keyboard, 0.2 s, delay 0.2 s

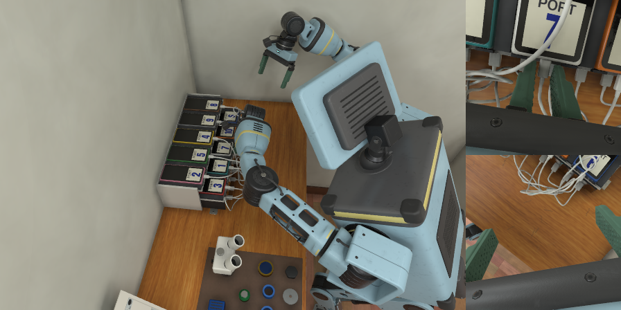R 114 822 1027, -32 90 -28, -66 0 75, 110. L -36 1032 853, -34 94 6, 16 0 99, 18. Base. Camera 1125, -4 78 62, 100 5 0

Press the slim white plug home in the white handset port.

L> d7 r27 s2 z22
